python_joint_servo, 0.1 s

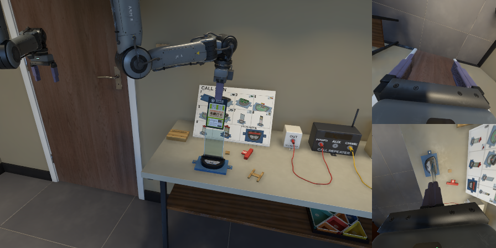R joints -2 -3 44 104 9 -102 37, 301 -495 1094, 1 6 -100, 100 0 1, 0. L joints -9 -4 25 110 0 -99 -21, 340 391 1091, 0 0 -100, -9 100 0, 94. Torso joints 767. Base. Camera -652 -600 1416, 88 22 -43, 25 -97 1
right.servo_j([-0.041, -0.057, 0.765, 1.817, 0.151, -1.784, 0.651])
right.gripper.move(0.000)
left.servo_j([-0.162, -0.076, 0.441, 1.916, 0.007, -1.733, -0.362])
left.gripper.move(0.094)
torso.move(0.767)
base.move(0.000, 0.000, 0.000)

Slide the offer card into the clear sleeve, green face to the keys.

right.servo_j([-0.035, -0.059, 0.773, 1.801, 0.150, -1.778, 0.642])
